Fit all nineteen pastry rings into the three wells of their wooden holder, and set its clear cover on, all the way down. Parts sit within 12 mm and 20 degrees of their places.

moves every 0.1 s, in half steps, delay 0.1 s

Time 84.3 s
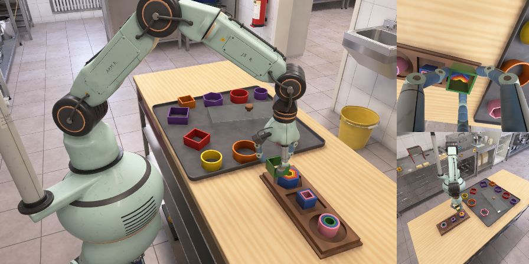C534 R560646429499600499494501600055t500465646i532518646m470518646e482546448

R577512427
R555518448499498498500
R535522467
R518516484
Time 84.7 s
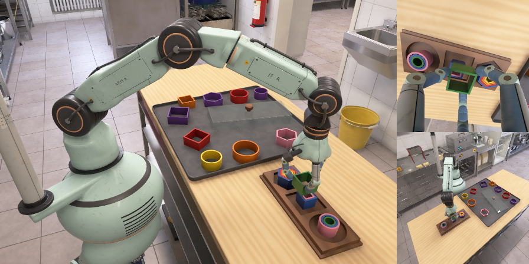C534 R574648415499600499493501600055t500465646i532518646m470518646e494561438

R506506495
R500500500500500497500
R500500500
hold
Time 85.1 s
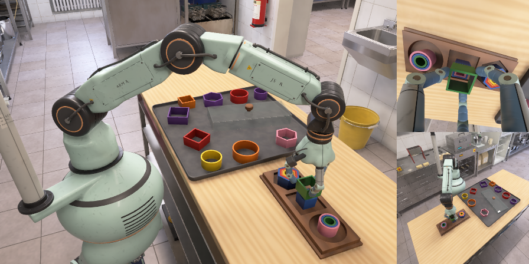C534 R575650414500600499493501600055t500465646i532518646m470518646e495564437

hold
hold
R500504500
R500512500500500503500
R500520500
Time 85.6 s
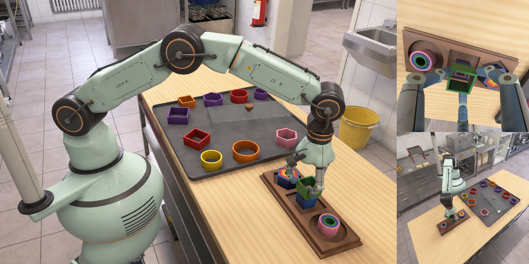C534 R575650414500600499493501600055t500465646i532518646m470518646e495564437

R500522500
R500524500i488493496
R500526500
R498528501
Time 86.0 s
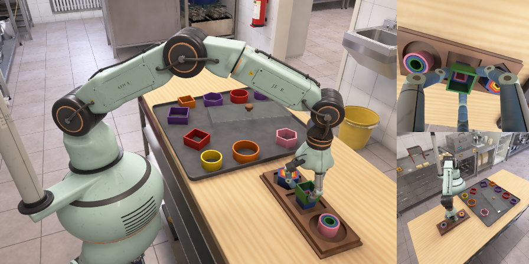C534 R575655414499600499493501600055t500465646i531518646m470518646e497567437

R500528500t500506499i491495498m508496498
R500520500t500502500i497498500m503499500
R500510500t500499500i501501500m499501500
R500504500t500497500i503502500m497502500
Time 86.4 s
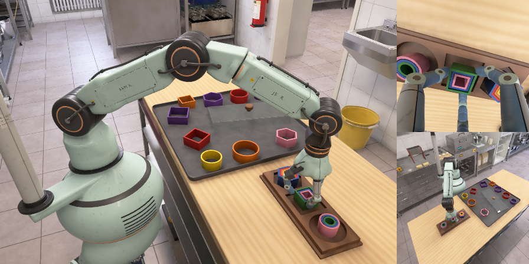C534 R575660414499600499493501600056t500464646i532518646m469518646e498569436

Rt500495500i504502500m496503500
Rt500494500i505503500m495503500
Ri503502500
R500498500
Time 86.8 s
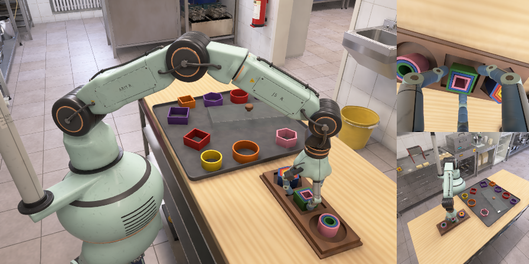C534 R575661414499600499493501600065t500459646i536521646m465520646e498569436

R500480500
R498462504t500495500i504502500m495503500
R482456526
R466462553
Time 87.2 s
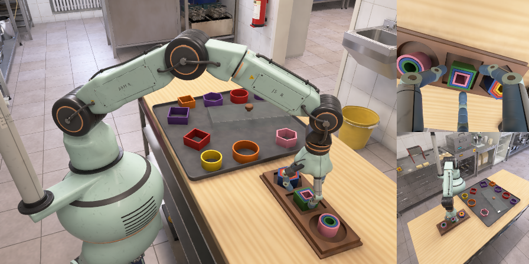C534 R575657414499600499493501600071t500456646i538522646m462522646e497567437

R449476582i502501500
R438490600
R433498607501498502500
R433498607
